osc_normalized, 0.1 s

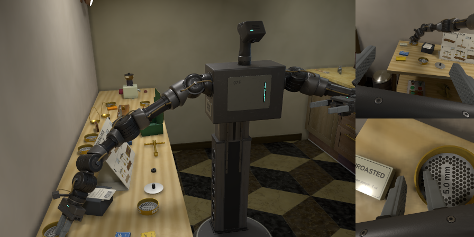R 474 -867 834, 39 -49 -78, -78 -62 0, 26. L 453 170 1251, 1 -100 -7, -99 -1 -13, 110. Base. Camera 1481 -533 1637, -93 13 -35, 15 99 -3

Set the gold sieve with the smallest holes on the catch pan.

[-0.002, -0.005, -0.010, 0.000, 0.000, 0.000, 0.53, 0.000, 0.000, 0.000, 0.000, 0.000, 0.000, -1.00, 0.000, 0.000, 0.000]
